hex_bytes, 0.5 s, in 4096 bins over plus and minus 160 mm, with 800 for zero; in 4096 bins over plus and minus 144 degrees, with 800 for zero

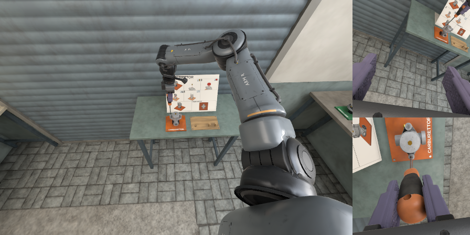R -39 576 610, 0 100 0, 13 0 -99, 33. L -453 364 -135, 12 53 84, 95 -30 4, 94. Base. Head -65 52. Camera 862, 0 79 62, 100 0 0

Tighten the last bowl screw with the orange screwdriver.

7F4802802802805B7AC04800800800800800800000800800800800800
